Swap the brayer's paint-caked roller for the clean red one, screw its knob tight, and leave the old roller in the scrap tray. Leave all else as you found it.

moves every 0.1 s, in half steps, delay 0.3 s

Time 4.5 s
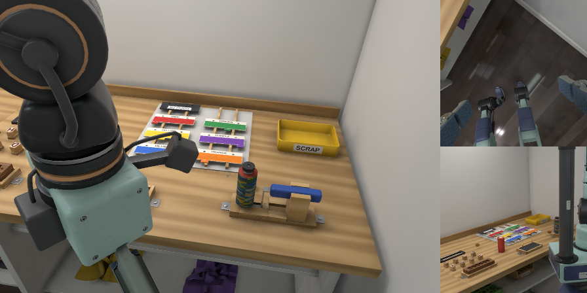C536 R475584296500600500566500425138e409461274

hold
B501499502
B503496506
B507491513
B511487519
B514483525
B517479530
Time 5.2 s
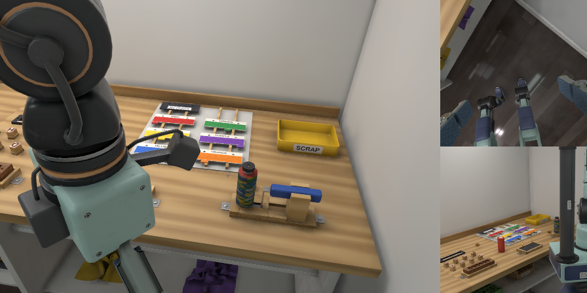C536 R477584297500600500567500426138e411461274

B520476536
B522473540
B525470544
B527468548
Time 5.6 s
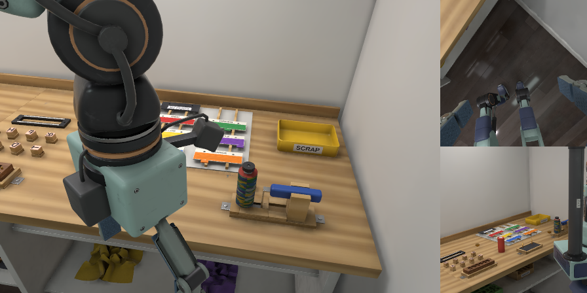C536 R484584305500600500574500432138e421461275

B528467551
B529466552
B531464554
B531464554
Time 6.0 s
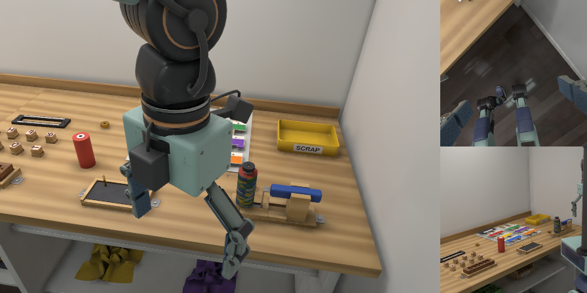C536 R493584316500600500582500442138e432461278

B530465553
B530465553
B529467550
B528468549
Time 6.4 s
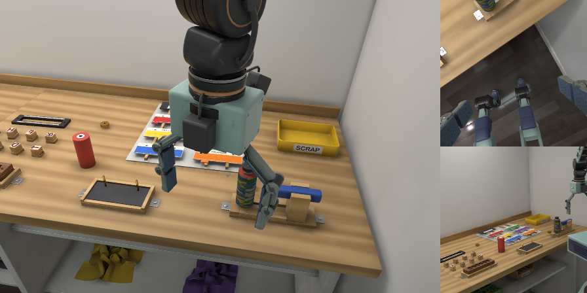C536 R503584334500600500591500458138e452461287

B525471545
B523473541
B520475536
B517478532
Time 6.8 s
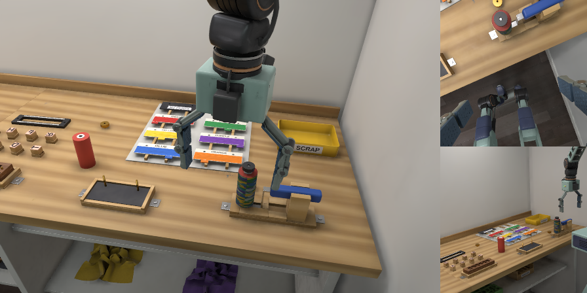C536 R508584351500600500596500472138e465461296

B514483526
B511487521
B508491514
B504495507
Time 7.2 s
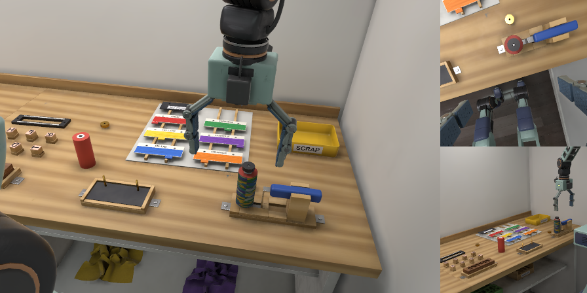C536 R511584361500600500598500482138e473461303

hold
hold
R500500502500516500460
R503502504500536500460
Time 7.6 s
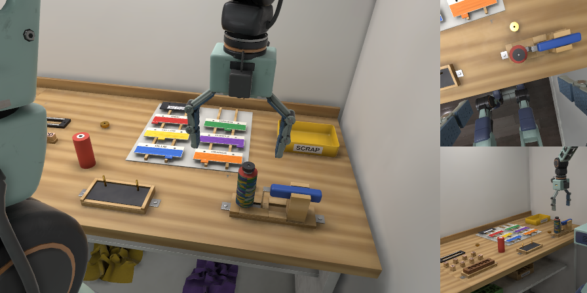C536 R511584365500600500599500485138e475461305

R505506507500558500460
R507506509500576500460
R507506509500590500460
R508508511500598500460
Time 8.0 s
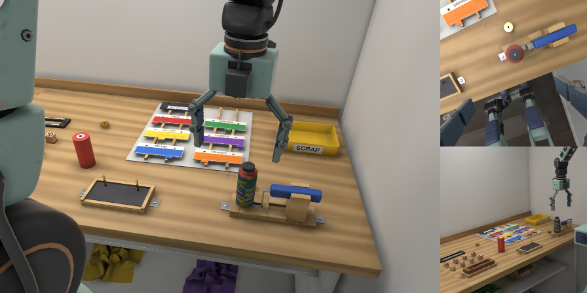C536 R512585365500600500591500459119e475461306

R508508511500600500460
R510508511500600500474
R510508511500602498500
R508508511500604498500
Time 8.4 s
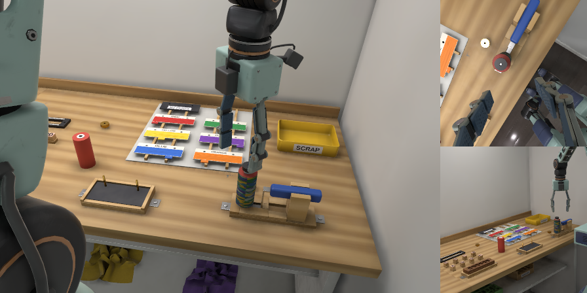C536 R514587368500600500542500409061e474463311

R508508511502600500500
R510508511502602500500
R508506511500602500500
R508508511500600500500
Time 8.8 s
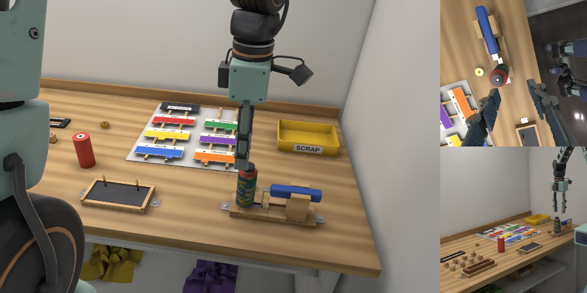C536 R515588370500600500466500406050e472465316

R508508511500602500500
R508508511500602500500
R508508511500602498500
R507508509500602498500
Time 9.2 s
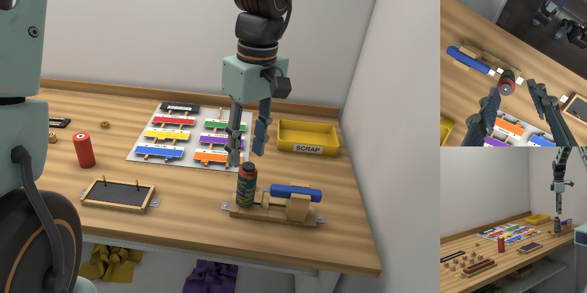C536 R517590372500600500410500457050e470467321

R507506509500592500500
R507506509500580500500
R507506507500560500500
R503504504500538500500
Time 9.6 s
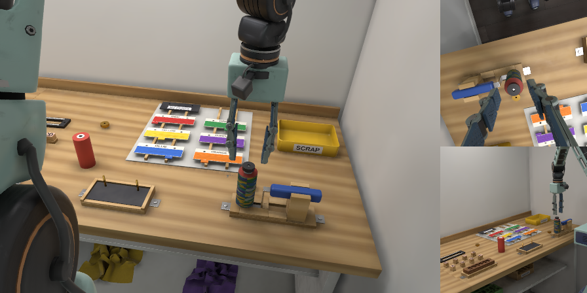C536 R519591375500600500405500530050e466470327

R502500500500518500500
R500500500
hold
hold
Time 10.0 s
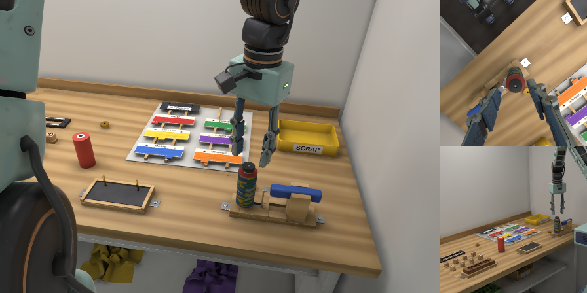C536 R520592376500600500419500559050e464472330

R498516502500494500490
R496532503500490500500
R496538503500490500500
R498532502502492500500
R498518500
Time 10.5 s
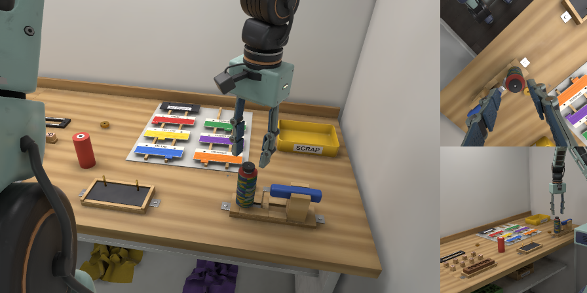C536 R520595376500600500418500557048e464474332

R500506500500498500500
R500500500
hold
R500498500500500500474
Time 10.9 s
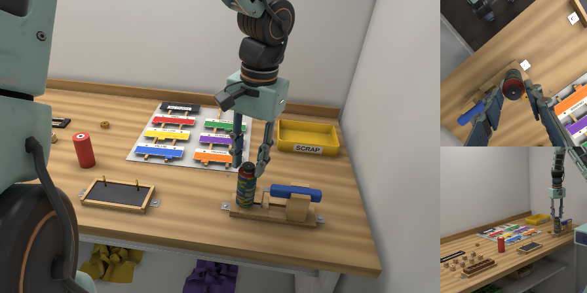C536 R519600376500600500415500553040e465475334

hold
hold
hold
hold
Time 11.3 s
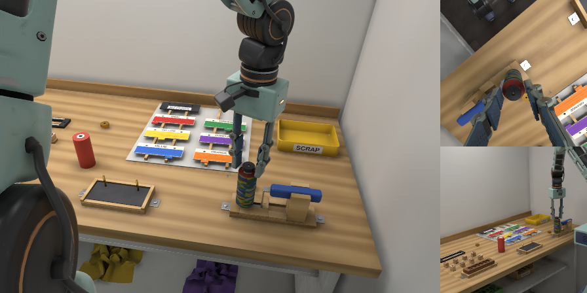C536 R519600376500600500415500553034e465475334

hold
R500500500500494500500
R500500500500466500500
R500500500500434500500
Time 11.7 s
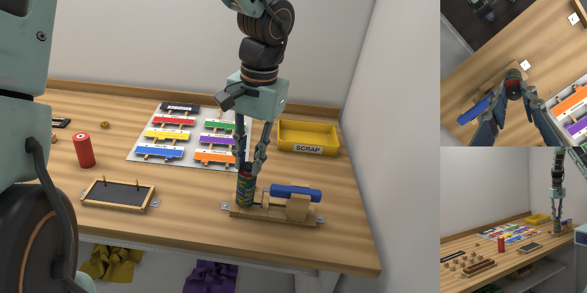C536 R519600376500600500415500553025e465475334

R500500500500410500500
R500500500500396500500
R500500500500392500500
R500500500500390500500
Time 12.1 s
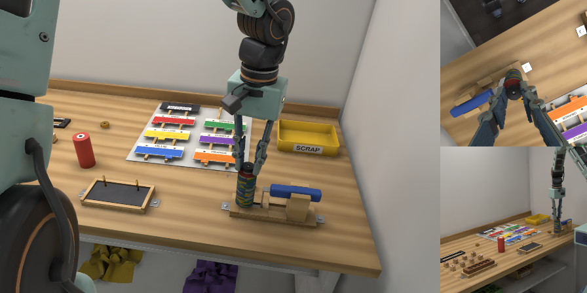C536 R519600376500600500402500521024e469474332

R498500500500390500500
R498500500500392502500
R498500500500392502500
R498500500500390502500
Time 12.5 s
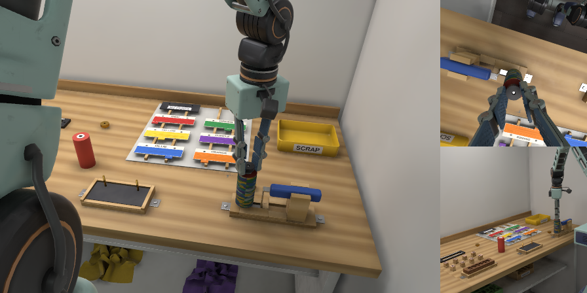C536 R519600376501600500418500443024e474472328

R498500500500392502500
R500500500500394502500
R500500500500394502500
R498500500500392500500
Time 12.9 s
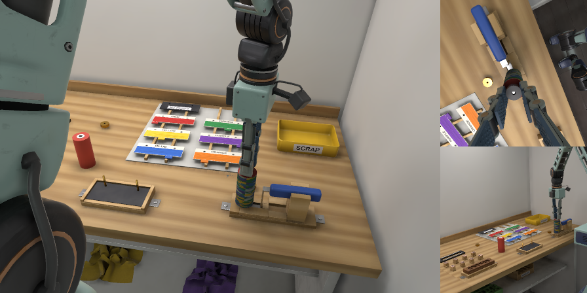C536 R519600376501600500488500401024e480471324

R498500500500390500500
R500500500498392500500
R500500500498394500500e532502483
R500500498500392500500
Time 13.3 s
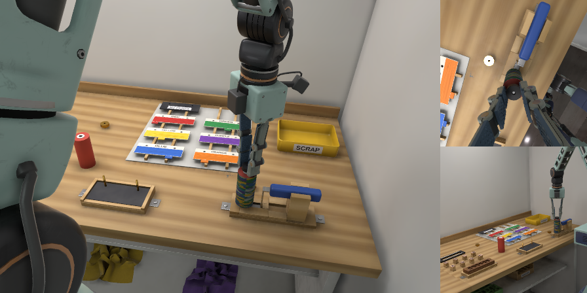C536 R519600376501600500564500423024e485470321

R500500498500390502500
R500500500498392500500
R500500500498390500500
R500500500500390500500
